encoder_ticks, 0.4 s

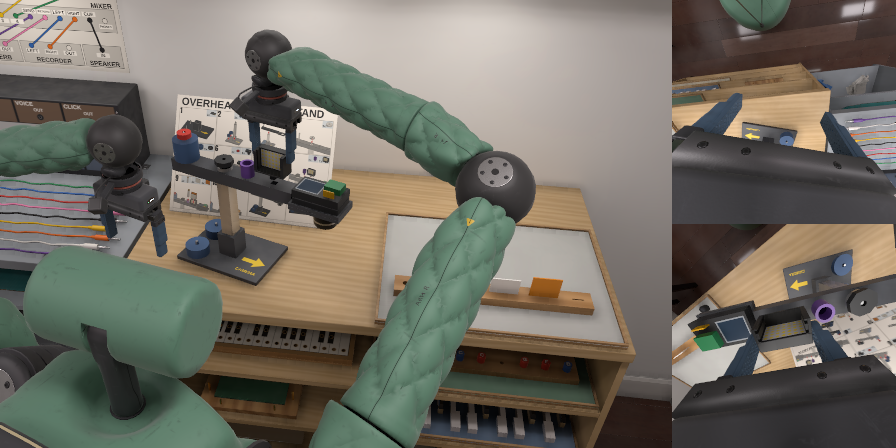R joints 120 11 -90 88 -61 96 -103, 678 172 316, 0 0 -100, -2 100 0, 69. L joints 139 72 -100 141 128 -101 72, 393 301 237, 0 0 -100, 0 100 0, 110. Torso joints 472. Base. Camera -276 -446 966, 72 36 -59, 45 -89 2
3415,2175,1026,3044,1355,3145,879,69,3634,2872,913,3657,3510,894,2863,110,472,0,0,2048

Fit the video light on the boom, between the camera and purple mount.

3408,2174,1022,3048,1351,3143,882,60,3634,2872,913,3657,3510,894,2863,110,472,0,0,2048
